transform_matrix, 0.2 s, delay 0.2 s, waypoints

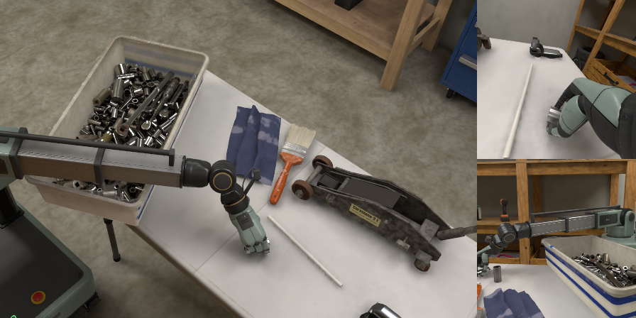R 787 477 757, 17 30 -94, 87 -50 0, 19, tips 15 23 124, 15 70 126, 6 43 74, -10 40 66. Camera 1198 -208 2061, -38 51 -77, 76 65 5
matrix: 0.470 0.866 0.171 0.787 0.814 -0.500 0.297 0.477 0.343 0.000 -0.939 0.757; gripper: 0.019; thumb: 0.015 0.023 0.124; index: 0.015 0.070 0.126; middle: 0.006 0.043 0.074; ring: -0.010 0.040 0.066

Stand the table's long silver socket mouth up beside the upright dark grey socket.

matrix: 0.476 0.862 0.175 0.787 0.809 -0.507 0.298 0.477 0.345 0.000 -0.939 0.758; gripper: 0.013; thumb: 0.015 0.026 0.124; index: 0.015 0.064 0.126; middle: 0.006 0.044 0.074; ring: -0.010 0.040 0.067
